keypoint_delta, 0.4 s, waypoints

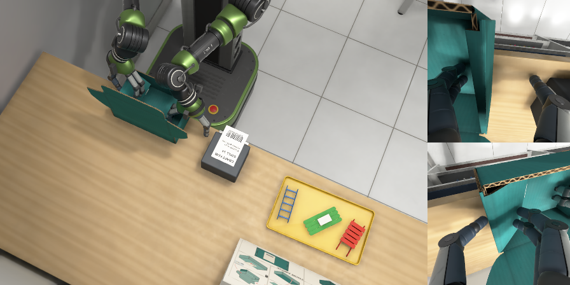R -253 1439 665, 7 90 -43, 87 -27 -41, 46, tips 0 -28 145, 12 39 146, -12 32 147. L -53 1470 561, -9 99 -15, 91 2 -42, 110, tips 0 64 146, 12 -64 146, -12 -63 147. Base. Camera 1489, 2 95 32, 100 -2 0

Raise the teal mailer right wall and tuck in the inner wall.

R497508508508491486472504503t500504499i500492499m500493499 L498506503493496502520504490t500500500i500510502m500500500 B500500500
